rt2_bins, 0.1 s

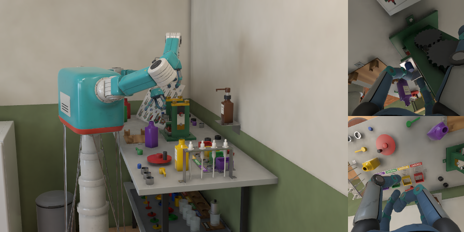R 309 -351 347, -1 0 -100, 97 26 -1, 31, tips 0 -21 123, -17 0 87, 0 23 123, -25 0 123. L 459 89 137, 6 -40 -91, 100 8 3, 126, tips 0 98 105, -6 0 111, 0 -99 106, -42 0 124. Base. Camera -678 -2239 646, 46 87 -21, 89 -47 0

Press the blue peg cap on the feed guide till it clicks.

0 128 128 128 128 128 128 192 128 128 128 128 128 128 128 128 128 128 128 128 128 128 128 128 128 128 0 128 128 128 128 128 128 128 128 128 128 128 128 128 128 128
